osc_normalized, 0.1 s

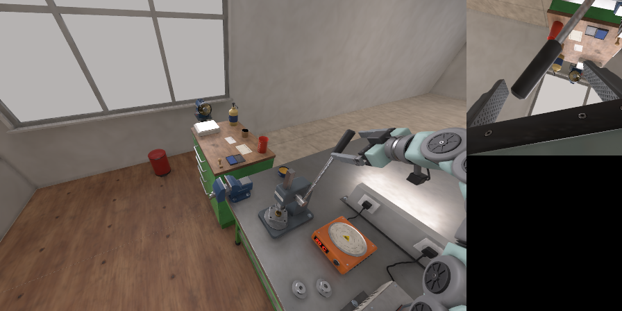R 840 -246 576, 81 29 -51, -56 66 -51, 110. Base. Camera 303 23 875, 76 21 -61, 26 -96 0

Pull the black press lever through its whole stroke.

[0.093, 0.027, -0.054, 0.000, 0.000, 0.000, -1.00, 0.000, 0.000, 0.000]
